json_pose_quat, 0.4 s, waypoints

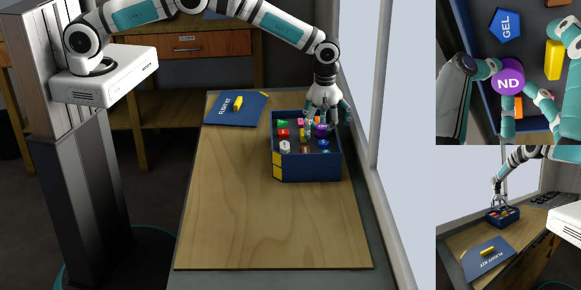R 740 180 916, -3 2 -100, -75 66 4, 36, tips 0 -26 148, 72 -24 147, 15 21 148, -15 20 148, -72 -23 147. Base. Camera 1029 -1208 1708, -37 78 -52, 92 38 -8
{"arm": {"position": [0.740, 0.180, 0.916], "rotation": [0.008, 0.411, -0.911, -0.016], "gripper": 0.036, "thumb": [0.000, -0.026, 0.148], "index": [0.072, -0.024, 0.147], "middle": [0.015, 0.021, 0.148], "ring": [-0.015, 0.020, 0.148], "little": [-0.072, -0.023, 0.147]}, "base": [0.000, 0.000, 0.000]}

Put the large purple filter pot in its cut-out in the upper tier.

{"arm": {"position": [0.739, 0.181, 0.911], "rotation": [0.007, 0.411, -0.912, -0.016], "gripper": 0.022, "thumb": [0.000, -0.013, 0.142], "index": [0.072, -0.023, 0.147], "middle": [0.006, 0.009, 0.141], "ring": [-0.008, 0.010, 0.142]}}
